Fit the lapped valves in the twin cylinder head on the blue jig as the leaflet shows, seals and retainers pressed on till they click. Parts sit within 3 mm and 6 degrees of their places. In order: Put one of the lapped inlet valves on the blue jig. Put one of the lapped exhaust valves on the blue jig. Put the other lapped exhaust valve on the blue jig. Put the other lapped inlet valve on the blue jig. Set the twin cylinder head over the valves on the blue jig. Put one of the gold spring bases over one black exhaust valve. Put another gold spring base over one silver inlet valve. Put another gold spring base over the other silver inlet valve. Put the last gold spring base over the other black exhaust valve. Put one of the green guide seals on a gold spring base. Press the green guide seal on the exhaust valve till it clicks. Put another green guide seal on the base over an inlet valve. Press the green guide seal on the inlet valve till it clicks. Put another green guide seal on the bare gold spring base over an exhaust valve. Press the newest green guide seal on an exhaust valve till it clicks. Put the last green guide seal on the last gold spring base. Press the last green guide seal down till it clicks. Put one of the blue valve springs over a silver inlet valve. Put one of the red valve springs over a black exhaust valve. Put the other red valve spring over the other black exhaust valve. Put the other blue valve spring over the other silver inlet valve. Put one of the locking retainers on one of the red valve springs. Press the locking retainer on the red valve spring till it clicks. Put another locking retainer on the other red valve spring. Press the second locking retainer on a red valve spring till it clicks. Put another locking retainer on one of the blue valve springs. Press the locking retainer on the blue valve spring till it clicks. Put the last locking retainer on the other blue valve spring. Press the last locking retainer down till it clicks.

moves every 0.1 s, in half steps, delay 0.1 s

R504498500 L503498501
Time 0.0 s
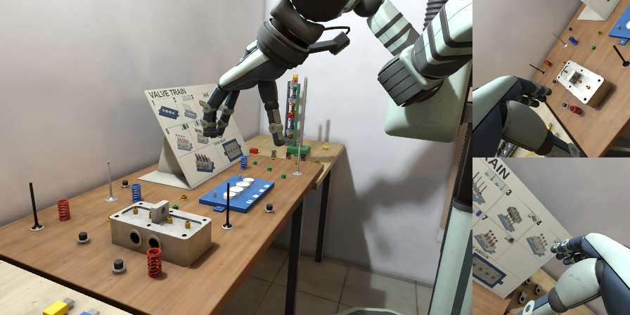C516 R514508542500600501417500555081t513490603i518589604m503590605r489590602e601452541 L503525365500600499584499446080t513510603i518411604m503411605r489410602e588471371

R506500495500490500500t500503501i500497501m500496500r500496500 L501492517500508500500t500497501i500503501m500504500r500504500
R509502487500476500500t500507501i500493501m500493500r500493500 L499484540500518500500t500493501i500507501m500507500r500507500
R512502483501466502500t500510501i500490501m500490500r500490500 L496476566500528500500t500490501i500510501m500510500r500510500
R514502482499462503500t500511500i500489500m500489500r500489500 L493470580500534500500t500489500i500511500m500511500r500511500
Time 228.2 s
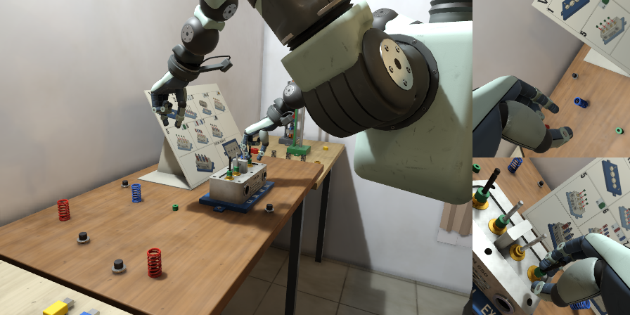C516 R513564478497600502405497532017t513525604i520554605m505554605r492534555e594477487 L463533435500600500581500442013t512479604i513443606m505464562r492467555e489449363

R491494504m501499501
R483496506499500498500
R486508502m500499500
R493518499m500500499
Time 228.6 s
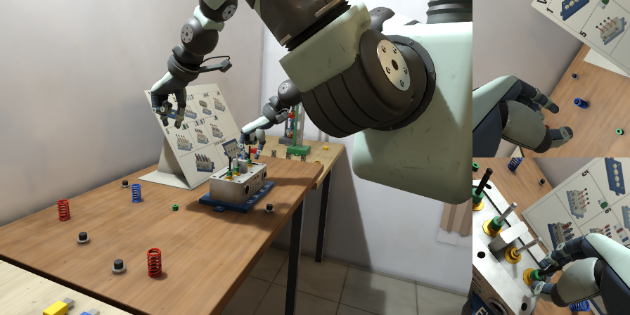C516 R511563479500600501405500532017t513525604i520554606m506554606r492534555e592476485 L463533436500600500581500442013t512479604i513443606m505464562r492467555e489449362

R500516500i500499499
hold
hold
Rt500502500i500498500m500498500
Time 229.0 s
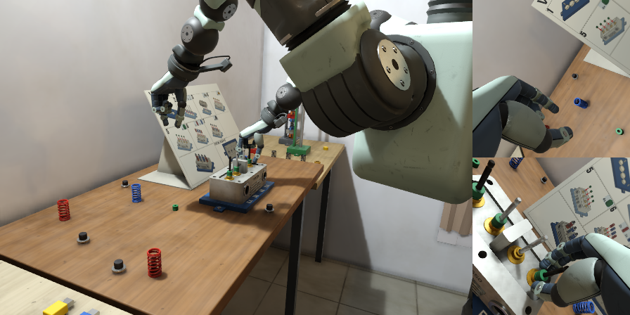C516 R510566479500600501405500532016t513525604i520553605m506554605r492534555e590477486 L463533436500600500581500442013t512479604i513443606m505464562r492467555e489448362

Rt500505500i500496500m500495500
hold
Rt500502500i500499500m500499500
Rr500500499
Rt500502499i500499499m499499499
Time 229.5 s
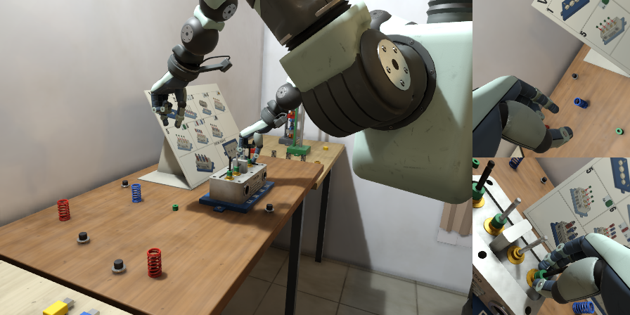C516 R510566479500600501405500532010t513528605i520551605m506551605r492534555e590477486 L463533436500600500581500442013t512479604i513443606m505464562r492467555e489448362

Rr500500498
R501494497i500498500
R501488497m500499500
R501474497
R502466499
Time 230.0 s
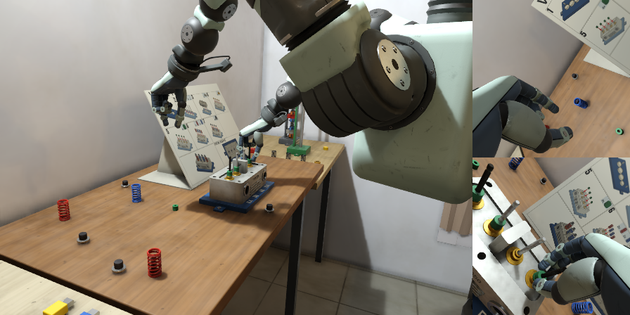C516 R510565479500600501405500532009t513529604i520551605m505550605r492534553e590477485 L463533436500600500581500442013t512479604i513443606m505464562r492467555e489448362

R504476498
R502490499
Rt500498500r500500502
Rt499500500i500499500r500500501
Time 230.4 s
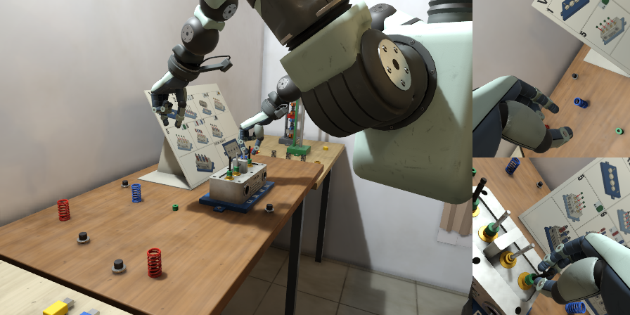C516 R510561479500600501405500532007t513530604i520549605m505549605r492534553e591474485 L463533436500600500581500442013t512479604i513443606m505464562r492467555e489448362

hold
hold
R504500498r500500499
hold
R504500498
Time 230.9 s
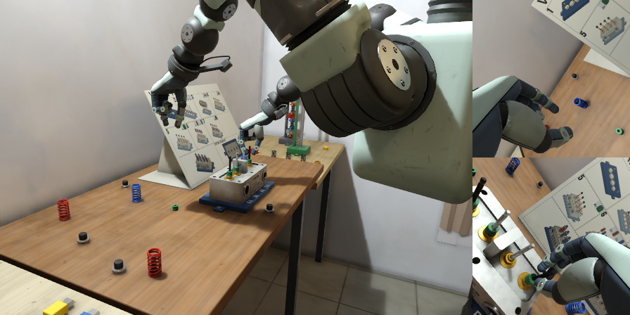C516 R510561479500600501405500532006t512530604i520549605m505549605r492534554e591474485 L463533436500600500581500442013t512479604i513443606m505464562r492467555e489448362

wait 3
Li500498500m500499501
Lt500507501i500490501m500499510
Lt500519501i503480501m499491527
Lt500527500i506473499m499467540
Lt500526498i505480498m500450533
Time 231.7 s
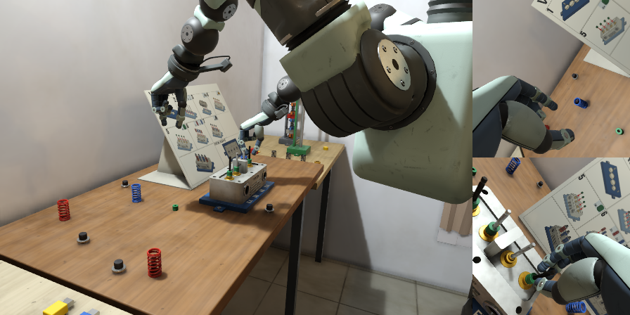C516 R510561479500600501405500532006t512530604i520549605m505549605r492534553e592474485 L463533436500600500581500442024t512485605i513433607m505463572r492467555e489448362

Li505487497m501459517
Lm502475503
Lm501489499
Lm500494500
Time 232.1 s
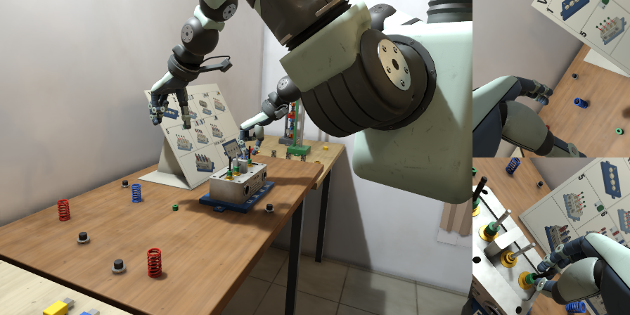C516 R510561479500600501405500532006t512530604i520549605m505549605r492534553e592474485 L463533436500600500581500442080t512510603i520412604m505416605r492467555e489448362

R502486499 Li500499500
R502466499t500498500i500502500m500502500r500500501 Lm500499500
R500448513t500496501i500504500m500503500r500500502 L502510499t500497501i500509501m500505500
R496442539t500496501i500504500m500504500 L503532501t500493501i500513501m500509500
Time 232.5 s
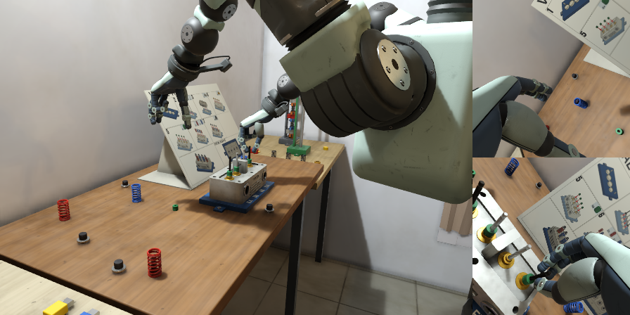C516 R510556480500600501405500532008t512529604i520549605m505550605r492534554e593471484 L463533436500600500581500442080t512511603i520411604m505411605r492467555e489449363

R492448568500498500500t500496500i500504500e520498504 L502558504t500490501i500514501m500511500
R489462585t500494500i500506500m500506500 L501580506500502500500t500489500i500511500m500511500
R488470592t500491500i500508500m500508500 L502594508t500489500i500511500m500511500
R488474592t500491500i500509500m500509500 L503598507501502502500t500489500i500511500m500511500
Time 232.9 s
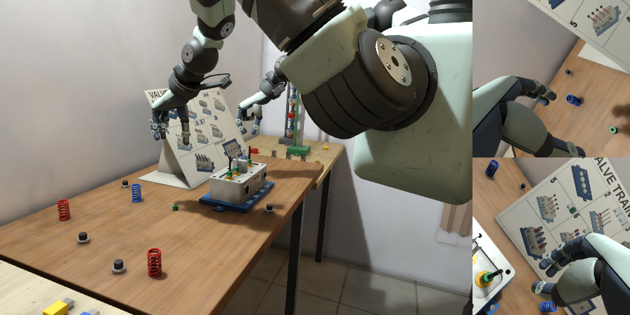C516 R509547492501600500405500531016t512525604i520554605m505554605r492534555e596470484 L463545437500600500581500441065t512501604i520426605m505422605r492467555e485453368

R488476592501498502500 L503596505t500489500i500512500m500512500
R490478591 L504594503t500488500i500510500m500512500
R491480579 L503584501t500489500i500505500m500511500e474560539
R492484563500500500500 L503566501t500490500i500503500m500505500
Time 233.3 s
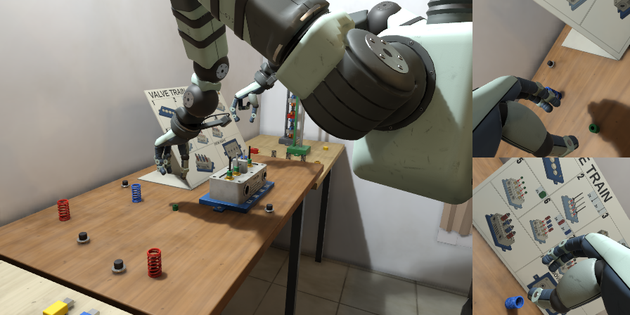C516 R506542512500600500405500530033t512517604i520563605m505563605r492534555e594473485 L464566438499600500581501441038t512488604i520439605m505436605r492467555e480464379

R494490538 L502542499t500497500m500504500
R501494515 L501516497t500497500
Li500502500m500503500
Lt500499500i500501500m501500500
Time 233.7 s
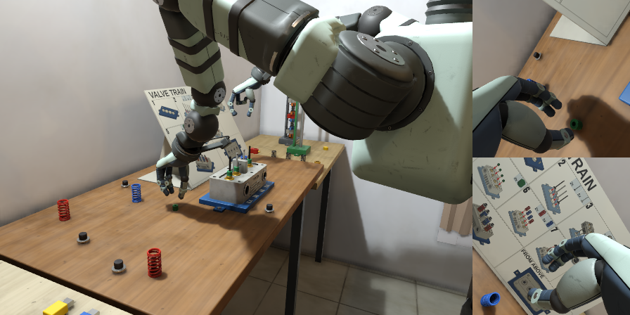C516 R504541522500600500405500530034t512516604i520563605m505563605r492534555e590475484 L464576439499600500580501441026t512481604i520442605m505442605r492467555e478471384

R501498497 L502498499500502500500t500498500m500501500
L502500499t500499500m500499500
hold
hold
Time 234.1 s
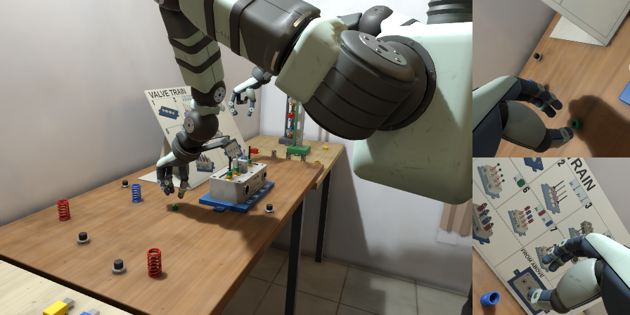C516 R504540522500600500405500530034t512516604i520563605m505563605r492534555e590475484 L464576439499600500580501440023t512479605i520443605m505443605r492467555e477471383

hold
hold
hold
L502518499
L502538499
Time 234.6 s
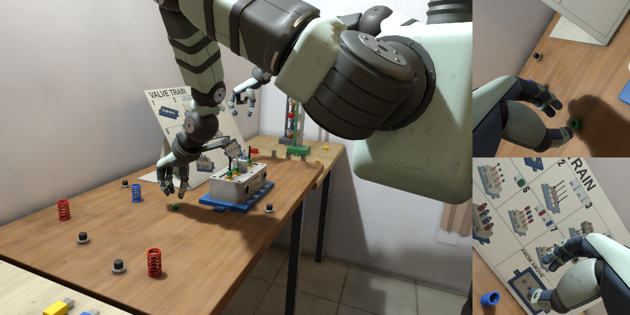C516 R504540522500600500405500530034t512516604i520563605m505563605r492534555e590475484 L464576439499600500580501440023t512479605i520443605m505442605r492467555e478471383

L501540497501498502500
L501530497
L502516499
hold
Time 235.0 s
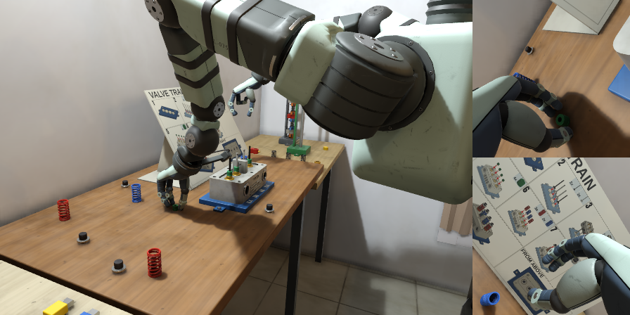C516 R504540522500600500405500530034t512516604i520563605m505563605r492534555e590475484 L464584439498600501580502441023t512479605i520443605m505442605r492467555e477477387

hold
Lt500498500i500501500m500502500
Lt500495500i500505500m500505500
Lm500505500
Lt500495500i500505500m500505500
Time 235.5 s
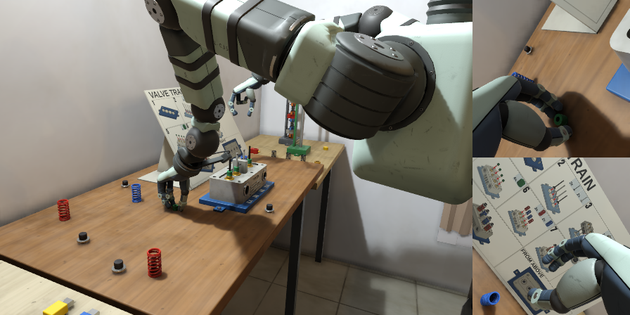C516 R504540522500600500405500530034t512516604i520563605m505563605r492534555e590475484 L464584439498600501580502441016t512475605i520447605m505446605r492467555e477477387

Lt500499500i500501500m500501500
Lt500496499i500502500m500502499r500500499
L501500497t500498500m500502500r500499500
Lt500497499m500502499
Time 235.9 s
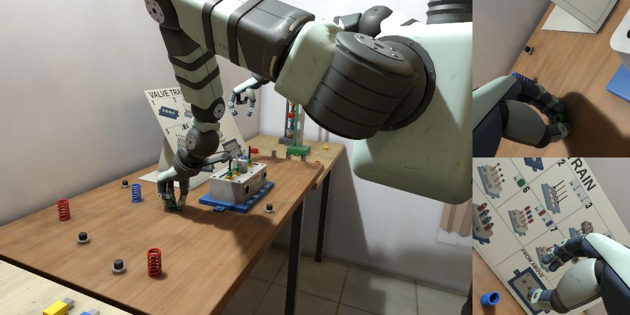C516 R504540522500600500405500530034t512516604i520563605m505563605r492534555e590475484 L464584439498600501580502441011t513472604i520449605m505448605r492466555e477477387

Lt500501500m500501500r500500501
Lt500499500i500501500
Lt500497499i499502499r500500498
Lm500501499
